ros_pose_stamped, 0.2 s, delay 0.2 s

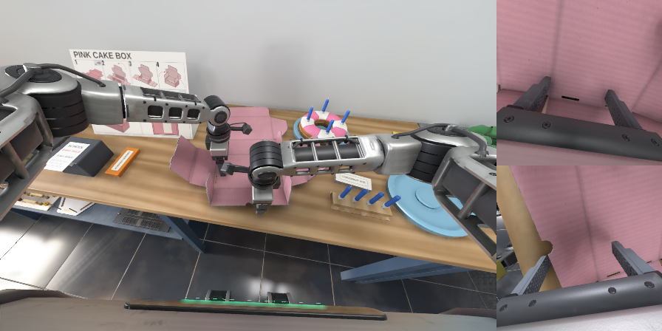R 365 -22 28, 21 1 -98, 98 5 21, 103. L 491 101 15, 0 1 -100, -100 -5 0, 91. Base. Head 2 52. Camera 113 3 479, 62 2 -79, 3 -100 0
right_pose: {position: {x: 0.3647, y: -0.0219, z: 0.0277}, orientation: {x: 0.687, y: 0.720, z: 0.076, w: 0.072}}
right_gripper: {position: 0.1031}
left_pose: {position: {x: 0.4914, y: 0.1015, z: 0.0150}, orientation: {x: -0.724, y: 0.690, z: 0.001, w: 0.003}}
left_gripper: {position: 0.0907}
base: {forward: 0.0000, left: 0.0000, turn_left: 0.000}
head: {pan: 0.033, tilt: 0.907}

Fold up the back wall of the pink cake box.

right_pose: {position: {x: 0.3926, y: -0.0211, z: 0.0500}, orientation: {x: 0.686, y: 0.718, z: 0.087, w: 0.082}}
left_pose: {position: {x: 0.4912, y: 0.1015, z: 0.0037}, orientation: {x: -0.723, y: 0.690, z: 0.000, w: 0.003}}
left_gripper: {position: 0.0908}
